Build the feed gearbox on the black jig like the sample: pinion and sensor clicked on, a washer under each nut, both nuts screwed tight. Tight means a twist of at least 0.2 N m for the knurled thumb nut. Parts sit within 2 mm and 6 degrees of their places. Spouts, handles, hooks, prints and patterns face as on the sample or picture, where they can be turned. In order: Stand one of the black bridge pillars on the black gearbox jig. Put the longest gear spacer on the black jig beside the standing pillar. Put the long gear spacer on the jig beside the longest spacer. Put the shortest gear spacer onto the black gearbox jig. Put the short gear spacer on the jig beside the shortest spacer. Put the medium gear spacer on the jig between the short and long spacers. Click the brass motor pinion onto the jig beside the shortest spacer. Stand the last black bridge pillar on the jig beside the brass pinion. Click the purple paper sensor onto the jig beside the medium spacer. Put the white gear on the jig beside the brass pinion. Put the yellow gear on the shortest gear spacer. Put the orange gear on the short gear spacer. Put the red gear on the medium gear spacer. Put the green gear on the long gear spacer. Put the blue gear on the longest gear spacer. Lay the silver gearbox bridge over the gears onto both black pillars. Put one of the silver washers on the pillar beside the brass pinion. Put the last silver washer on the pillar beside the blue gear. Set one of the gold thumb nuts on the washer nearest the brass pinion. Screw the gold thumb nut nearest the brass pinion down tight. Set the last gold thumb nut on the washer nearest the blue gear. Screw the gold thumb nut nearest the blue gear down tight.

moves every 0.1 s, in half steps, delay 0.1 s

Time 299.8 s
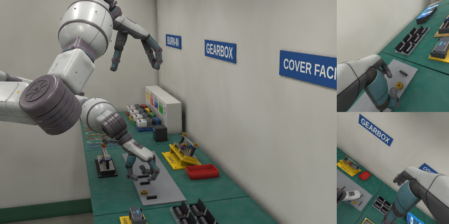C513 R471544606500600500594500534119t521486652i530630654m506630655e427555505 L471665647502600497403503525021t524470633i525413635m509446593e381599751

hold
hold
hold
L501508502
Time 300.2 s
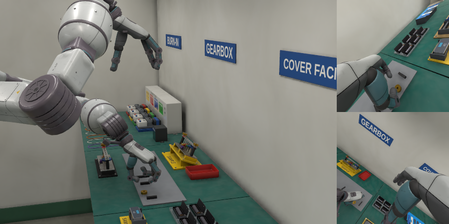C513 R471544606500600500594500534119t521486652i530630654m506630655e427555505 L472665646502600496403503525021t524470633i525413635m509446593e382600750

L499518503
L500532504
L500540504
L499540503498498501500
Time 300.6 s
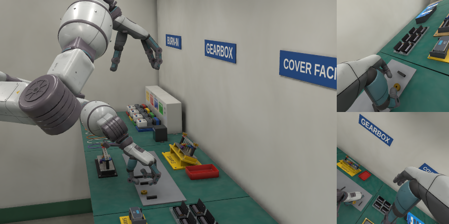C513 R471544606500600500594500534119t521486652i530630654m506630655e427555505 L472669646503600496403503525021t524470633i525413635m509446593e381602750

L501534502e495514498
L500526500
L500516500
L500508500
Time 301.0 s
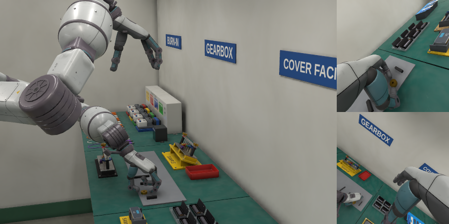C513 R471544606500600500594500534119t521486652i530630654m506630655e427555505 L472676646502600496403503524021t524470633i525413635m509446593e380605749

L500502500
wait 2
Lt500498500i500502500
Lt500495500i501505500
hold
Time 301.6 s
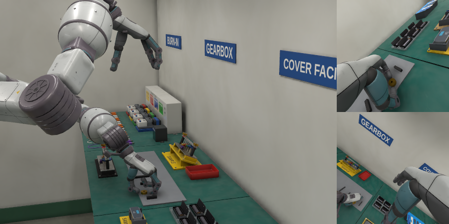C513 R471544606500600500594500534119t521486652i530630654m506630655e427555505 L472677646502600496403503524020t524470633i525414635m509446593e380606749

Li501505500
Lt500498500i500505500
Li500505500
Lt500498500i500505500
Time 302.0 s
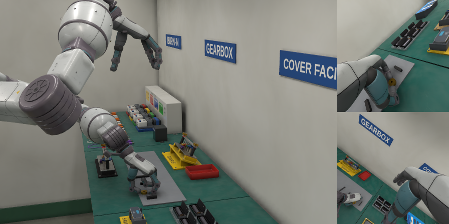C513 R471544606500600500594500534119t521486652i530630654m506630655e427555505 L472677646502600496403503524012t524465633i526420635m509446593e380606749

Lt500501500i500501500
Lt500499499i500501499m500500499
Lt500497498i500503498m500501496
L500500500t501495498i501504498
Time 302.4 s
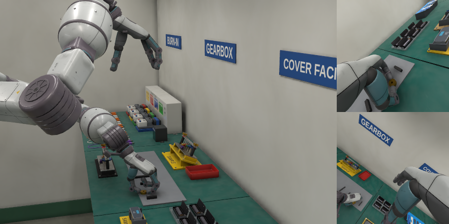C513 R471544606500600500594500534119t521486652i530630654m506630655e427555505 L472677646502600496403503524011t524466633i526422635m509446593e380606749

L500492500m500500496
L498484501t500495499i501506498m500500496
L495472508m500500496
L487466518m500500496
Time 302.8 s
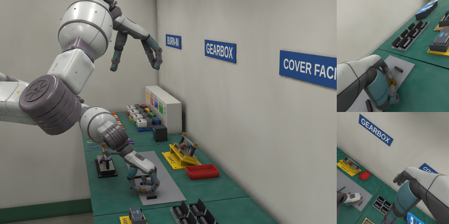C513 R471544606500600500594500534119t521486652i530630654m506630655e427555505 L472676646502600496403503524009t525464633i527423635m509446587e380605749

L476464533m500500496e480476538
L465466548500500500500e469474548
L455466562m500500497e454474558
L450468571500498500500e443472565
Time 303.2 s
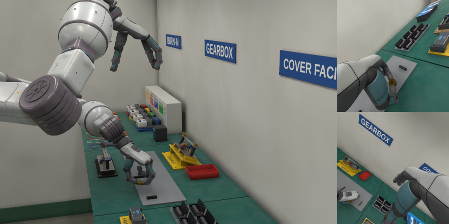C513 R471544606500600500594500534119t521486652i530630654m506630655e427556505 L467668653503600496403504524009t524464633i526424635m509446582e376601757

L444472577m500499498e435472566
L442474578e429472566
L443474580501498502500m500498498e424470564
L441476581e420470561
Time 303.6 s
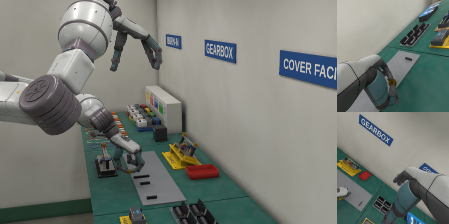C513 R471544606500600500594500534119t521486652i530630654m506630655e427555505 L455662669504600496403504523009t524464633i526424635m509445580e361595771

L441478581e417470558
L441482581500498500500e413470553
L442482582e409466548
L443486580e409468541
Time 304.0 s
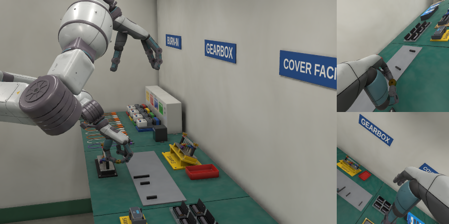C513 R471544606500600500594500534119t521486652i530630654m506630655e427555505 L441656688504600496402505521010t524464633i526424635m509444578e338587786

L449490569501500502500e419472533
L458494557e432478524
L471496541e451482517
L481500524e469488510
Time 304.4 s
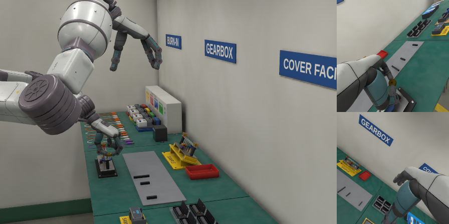C513 R471544606500600500594500534119t521486652i530630654m506630655e427555505 L431654701504600496402505521010t524464633i526424635m509444578e325583791

L492502512
L498504505
hold
L502500499
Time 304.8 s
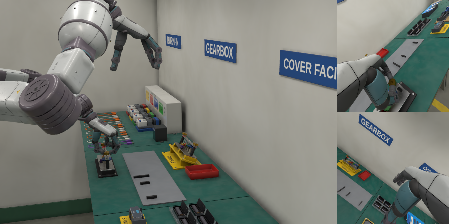C513 R471544606500600500594500534119t521486652i530630654m506630655e427555505 L428654705504600496402504521010t524464633i526424635m509444578e320582792

hold
hold
Lt502494498
L502502499500498500500
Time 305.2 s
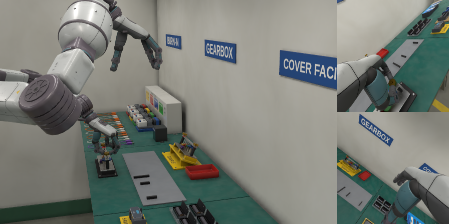C513 R471544606500600500594500534119t521486652i530630654m506630655e427555505 L429655705503600496402504521010t524464633i526424635m509444578e321582792

hold
L501504497
L499504498
L500504500
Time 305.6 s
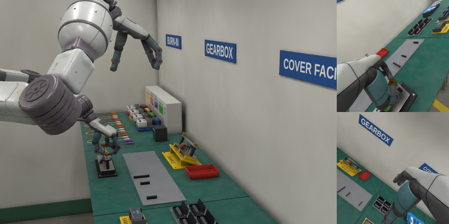C513 R471544606500600500594500534119t521486652i530630654m506630655e427555505 L429655704503600496402504520010t525464633i526424635m509444578e321582792

L500504500
L500504500
L500506500
hold
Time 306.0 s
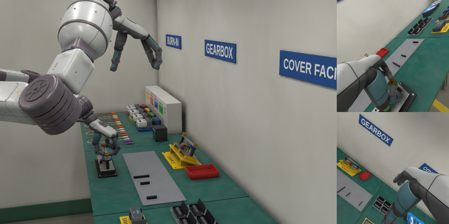C513 R471544606500600500594500534119t521486652i530630654m506630655e427555505 L429656704503600496402504520010t525464633i526424635m509444578e321583792

L498506501
L500500500
hold
hold
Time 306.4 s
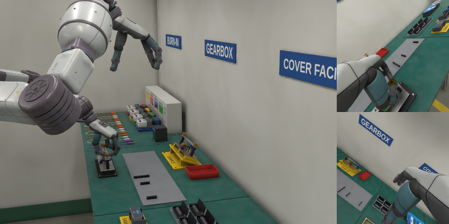C513 R471544606500600500594500534119t521486652i530630654m506630655e427555505 L429656704503600496402504520010t525464633i526424635m509444578e321583792

hold
hold
hold
L498496501
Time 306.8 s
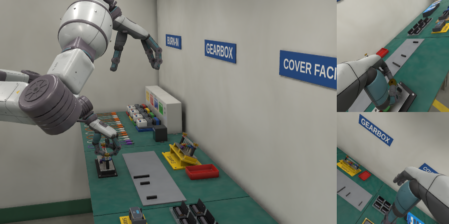C513 R471544606500600500594500534119t521486652i530630654m506630655e427555505 L429656704503600496402504520010t525464633i526424635m509444578e321583792

L498492501
L500490500
L502490499
hold
